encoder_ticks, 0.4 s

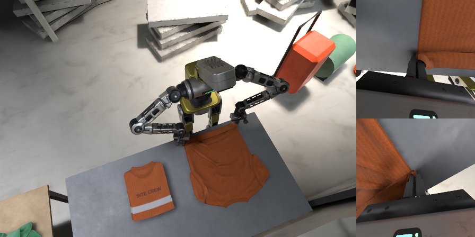R joints 42 70 -99 138 27 -67 -71, 214 -230 824, 14 3 -99, -43 -90 -9, 4. L joints 64 60 -124 138 -154 67 -90, 212 208 823, 14 -2 -99, -13 -99 0, 3. Torso joints 484. Base. Camera 800 -421 2430, -44 13 -89, 35 94 -4
2521,2843,917,3617,2350,1288,1243,4,2774,2727,635,3616,299,2814,1026,3,484,0,0,2048

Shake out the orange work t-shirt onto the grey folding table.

2518,2841,916,3616,2345,1287,1246,0,2772,2725,636,3615,296,2815,1027,0,484,0,0,2048
